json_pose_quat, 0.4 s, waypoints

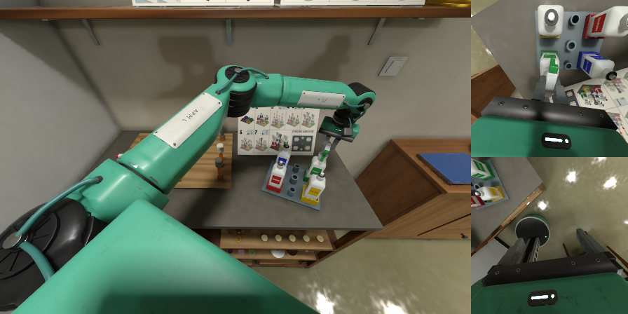R 452 -368 1293, 0 0 -100, 0 -100 0, 110. L 698 -56 1063, 0 0 -100, 5 100 0, 16. Base. Head 29 46. Camera 126 36 1488, 61 34 -72, 49 -87 0
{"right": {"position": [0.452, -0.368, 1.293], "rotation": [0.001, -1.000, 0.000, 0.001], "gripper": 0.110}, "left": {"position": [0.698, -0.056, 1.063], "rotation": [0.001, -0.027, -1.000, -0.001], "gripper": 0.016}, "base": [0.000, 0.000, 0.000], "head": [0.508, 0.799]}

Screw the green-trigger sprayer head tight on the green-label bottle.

{"right": {"rotation": [0.001, -1.000, 0.000, 0.002]}, "left": {"position": [0.697, -0.055, 1.063], "rotation": [0.004, -0.491, -0.871, -0.003], "gripper": 0.000}}
